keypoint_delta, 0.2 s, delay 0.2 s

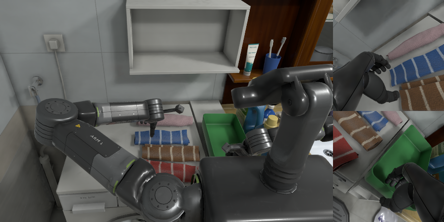R 282 734 667, 2 99 -12, -18 13 97, 35, tips 15 22 124, 21 72 125, 4 72 125, -13 72 121, -28 73 110. L -48 653 802, -3 99 14, 25 14 -96, 60, tips 15 -10 125, 21 -85 126, 4 -85 126, -13 -85 122, -27 -86 109. Base. Camera 786, 2 58 82, 100 -3 0

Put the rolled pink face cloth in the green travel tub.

R500498500501500496499502504t500500499i500500499m500500500r500501500l500501500 L500500500501501496499499504t500500500i500500500m500500500r500500500l500500500 B500500500
